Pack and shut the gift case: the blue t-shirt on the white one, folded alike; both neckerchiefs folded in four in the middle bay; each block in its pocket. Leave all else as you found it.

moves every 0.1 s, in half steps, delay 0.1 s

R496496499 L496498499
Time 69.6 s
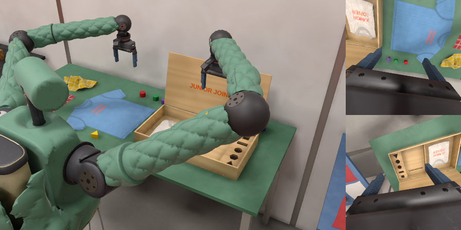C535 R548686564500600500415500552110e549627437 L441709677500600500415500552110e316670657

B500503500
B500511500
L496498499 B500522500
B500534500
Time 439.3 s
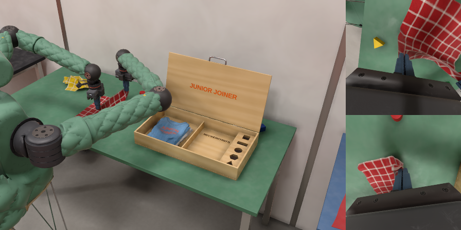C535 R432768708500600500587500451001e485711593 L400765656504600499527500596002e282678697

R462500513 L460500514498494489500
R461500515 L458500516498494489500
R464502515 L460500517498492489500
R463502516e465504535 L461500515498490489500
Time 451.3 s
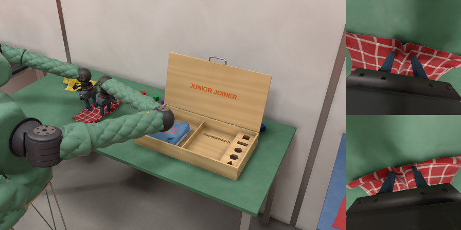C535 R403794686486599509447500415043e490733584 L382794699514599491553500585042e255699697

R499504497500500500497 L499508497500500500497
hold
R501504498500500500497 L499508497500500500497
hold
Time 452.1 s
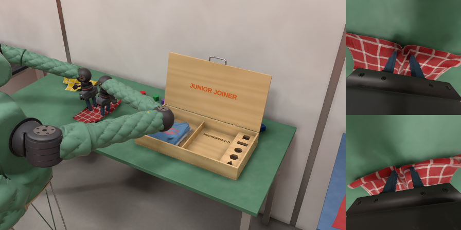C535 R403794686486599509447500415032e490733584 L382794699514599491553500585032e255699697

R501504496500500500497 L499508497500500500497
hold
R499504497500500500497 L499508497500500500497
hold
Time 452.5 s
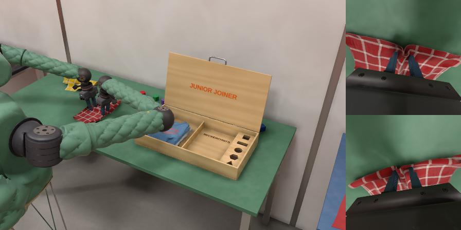C535 R402794686486599509447500415027e490733584 L382794699514599491553500585027e255699697

R499504497500500500497 L499508497500500500497
hold
R499504497502500501497 L499508497500500500497
hold
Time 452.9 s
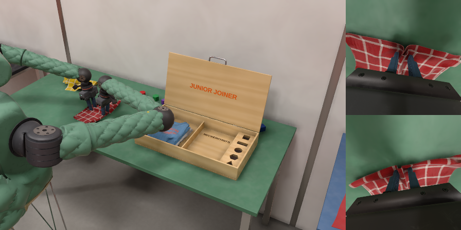C535 R402794686486599509447500415022e490733584 L382794699514599491553500585022e255699697

R502504497500500500497 L499508497500500500497
hold
R501504498500500500497 L499508497500500500497
hold
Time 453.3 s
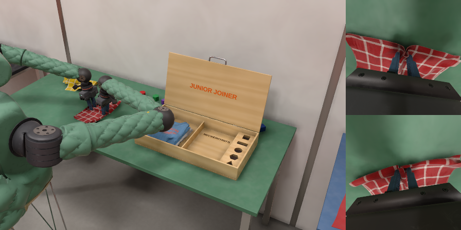C535 R402794686486599509447500415016e490733583 L382794699514599491553500585018e255699697

R499504497500500500497 L499508497500500500497
hold
L499508497500500500497
hold
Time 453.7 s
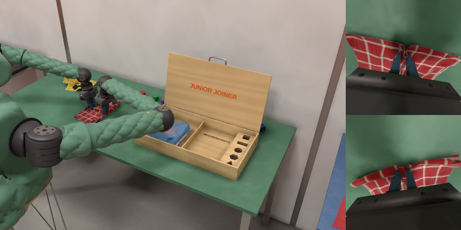C535 R402794686486599509447500415014e490733584 L382794699514599491553500585013e255699697

L499508497500500500497
hold
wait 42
R501504496500500500497 L499508497500500500497
hold
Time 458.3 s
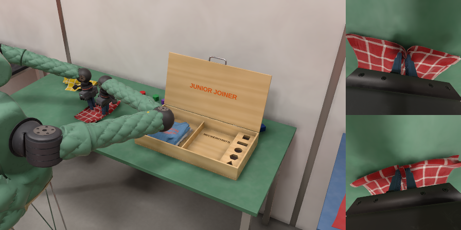C535 R402794686486599509447500415013e490733584 L382794699514599491553500585011e255699697

R501504498500500500497 L499508497500500500507
hold
R499506497500500500497 L499508497500500500507
hold
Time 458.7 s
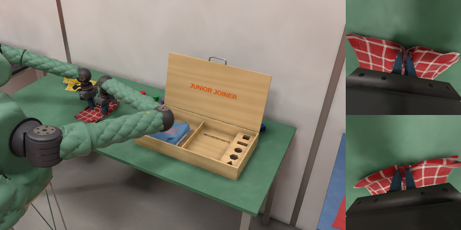C535 R402794686486599509447500415011e490733584 L382794699514599491553500585008e255699697

hold
L499508497500500500507
hold
L498508499500498500507
L498508499500498500507
L499508497500500500507
hold
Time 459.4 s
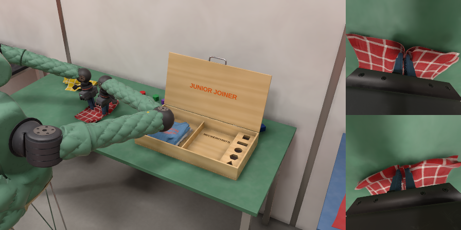C535 R402794686486599509447500415011e490733584 L382794699515599491553500585006e255699697

R502506497 L499508497500500500507
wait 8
R501504496
L498506499
R501502498 L498504499
R502500497 L499504497499500502507
R501500496 L499502497
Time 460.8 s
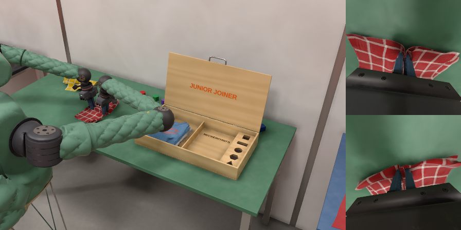C535 R403794686486599509447500415011e490733584 L382794699514599491553500585005e255699697

R501498496
L497500498502500501507
L497498498
R501496498 L499498497500500500507
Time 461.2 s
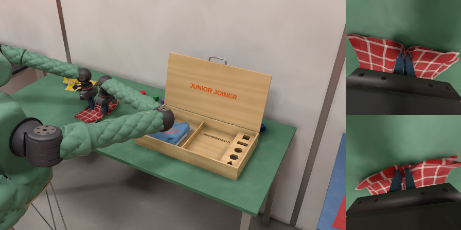C535 R402794686486599509447500415011e490733583 L382794699514599491553500585004e254699697

L499498497500500500507
L499498497500500500507
R501498496 L499498497500500500507
R501496496500500500497 L499498497502500501505
R502488497 L499490497
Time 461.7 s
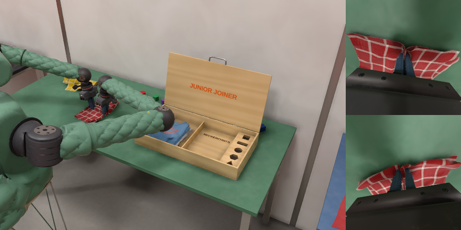C535 R402794686486599509447500415011e490733583 L382794699514599491553500585003e254699697

R503480499e497490508 L498480496e511492502
R501468498500500500497 L499468497
R499458497 L499458497
R499452497 L499452497
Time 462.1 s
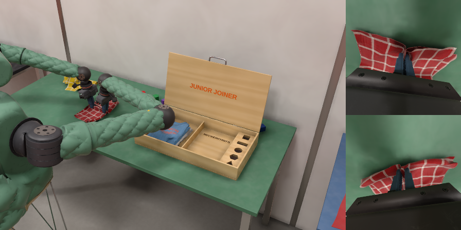C535 R403788686486599509447500415009e491729584 L382788699514599491553500585003e253696696

R501450498 L501450498
R501448498 L501450498e507484500
R501450496 L499450497e506480499
R501448496 L501446498
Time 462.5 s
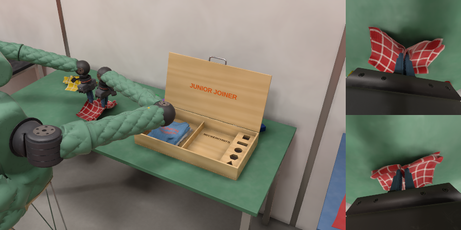C535 R403779686486599509447500415009e491724584 L382779699514599491553500585003e252691696

R499450497 L499450497
R501448498e497474508 L501450498
R501448498 L499448497
R501450496 L499450497
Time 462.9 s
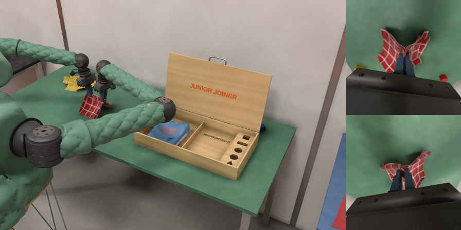C535 R403767686486599509447500415009e491718585 L382767699514599491553500585003e250687695

R499450497 L501448498
R501448498 L501448498e510482499
R501448498 L499450497e506482499
R501450496 L501448496e510484499
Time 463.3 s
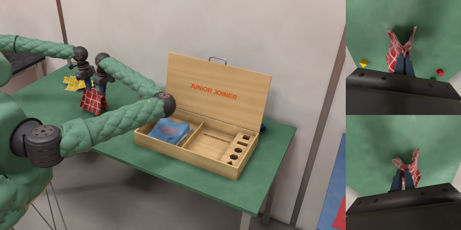C535 R403758686486599509447500415009e491713585 L382758699514599491553500585003e249683694

R501450496 L501450496e510486499
R499454497 L501454498
R501460498 L501458498
R499470497 L499470497
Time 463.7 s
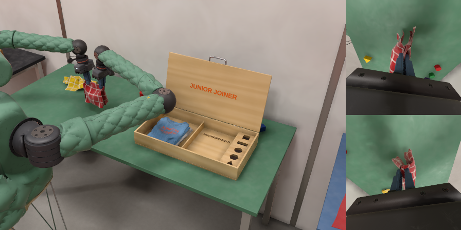C535 R403747686486599509447500415009e491709586 L382747699514599491553500585003e249679693

R501478496 L499480497
R501486496 L501488498
R501494498
hold
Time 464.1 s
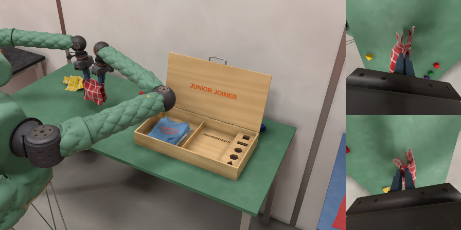C535 R403745686486599508447500415009e491707586 L382745699514599491553500585003e249678693

hold
hold
R501496496
hold
